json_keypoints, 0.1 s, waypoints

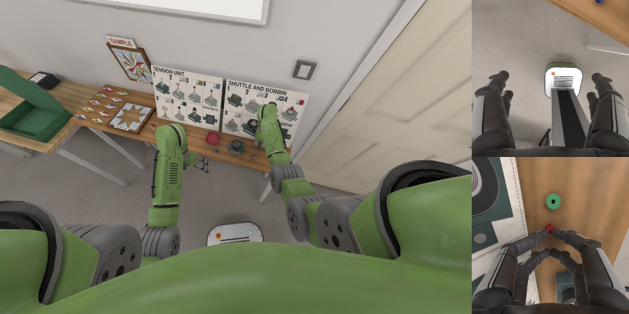R 571 -194 874, 0 0 -100, -93 38 0, 5, tips 18 -9 146, 18 11 145, -18 6 146, -18 -7 146. L 405 165 982, 0 0 -100, 0 -100 0, 126, tips 18 74 147, 18 -74 147, -18 -74 147, -18 74 147. Camera 97 -7 1644, 47 -5 -88, -10 -99 0
{"right": {"points": [571.0, -194.0, 993.6, 582.2, -198.9, 873.6, 559.2, -189.5, 873.6], "thumb": [18.2, -9.3, 145.5], "index": [18.4, 11.5, 145.4], "middle": [-18.4, 5.9, 145.8], "ring": [-18.4, -6.5, 146.1]}, "left": {"points": [404.8, 165.4, 1102.3, 404.7, 92.2, 982.3, 404.6, 238.3, 982.2], "thumb": [18.4, 74.0, 146.6], "index": [18.4, -74.1, 146.5], "middle": [-18.4, -74.1, 146.5], "ring": [-18.4, 74.1, 146.5]}}

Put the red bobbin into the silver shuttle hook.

{"right": {"points": [570.7, -195.1, 992.1, 580.0, -198.3, 872.0, 561.5, -190.6, 872.1], "thumb": [18.2, -7.6, 145.0], "index": [18.4, 7.6, 143.8], "middle": [-18.4, 0.7, 143.2], "ring": [-18.4, -1.4, 143.9]}, "left": {"points": [405.0, 165.6, 1102.6, 405.0, 92.5, 982.6, 404.9, 238.6, 982.5]}}
